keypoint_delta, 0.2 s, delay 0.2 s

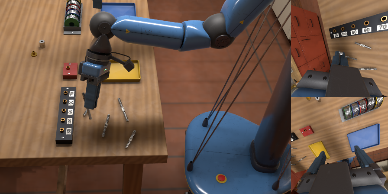R -109 734 1202, 0 100 0, 9 0 100, 94. L -106 837 802, -14 88 -45, 29 47 83, 7. Camera 925, 4 71 71, 100 -6 0

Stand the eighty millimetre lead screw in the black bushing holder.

R500500500 L473494450446499541471517547
